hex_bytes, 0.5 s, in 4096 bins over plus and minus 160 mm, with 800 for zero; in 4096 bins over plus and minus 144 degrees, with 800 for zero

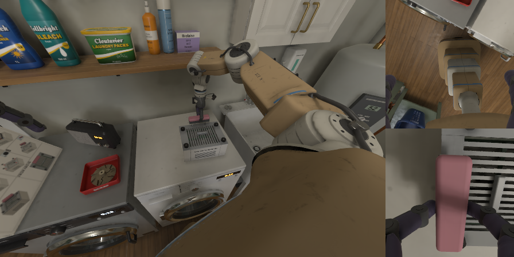R 38 476 578, 0 100 -1, 20 -1 -98, 30, tips 0 -22 146, 0 25 146. L -339 160 119, 0 100 0, 71 0 71, 126, tips 0 75 146, 0 -74 147. Base. Head -45 44. Camera 645, 0 70 72, 100 0 0

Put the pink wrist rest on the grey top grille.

807805826800800800E248008008008008008007F58027FD800800800000800800800800800800800800800800800
